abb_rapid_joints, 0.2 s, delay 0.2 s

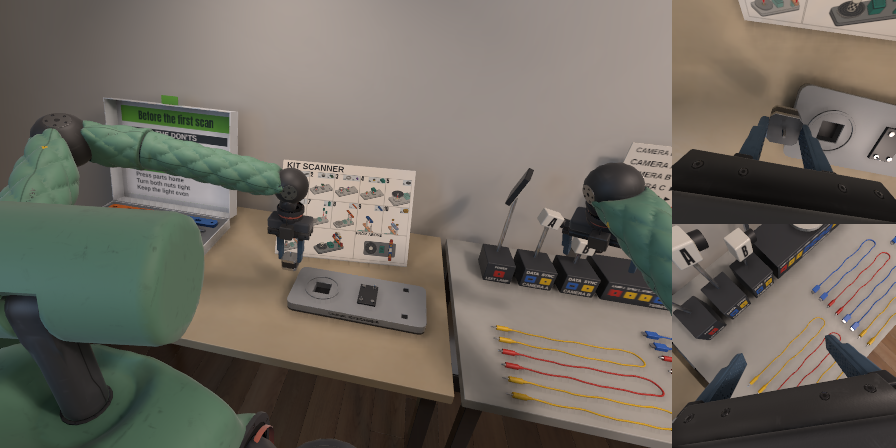R joints 116 86 -90 107 -108 101 -135, 653 -711 255, 32 -35 -88, -53 -84 14, 110. L joints 115 28 -107 111 108 -78 78, 671 -5 99, 0 1 -100, 1 -100 -1, 42. Torso joints 479. Base. Camera -105 -267 679, 85 16 -50, 21 -98 6
T_ROB_R: MoveAbsJ [115.5,85.5,-90.5,106.6,-107.9,101.1,-135.0], vmax, fine, tool0;
T_ROB_R: g_MoveTo 110.0;
T_ROB_L: MoveAbsJ [114.8,28.5,-107.3,111.3,108.3,-78.1,78.3], vmax, fine, tool0;
T_ROB_L: g_MoveTo 41.7;
Set_torso [478.9];
Set_base [0.0,0.0,0.0];

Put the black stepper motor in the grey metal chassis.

T_ROB_R: MoveAbsJ [115.6,85.5,-90.5,106.6,-107.9,101.3,-134.9], vmax, fine, tool0;
T_ROB_L: MoveAbsJ [113.8,20.1,-106.2,108.8,108.8,-76.2,84.0], vmax, fine, tool0;
T_ROB_L: g_MoveTo 31.7;
Set_base [0.0,-0.1,0.0];
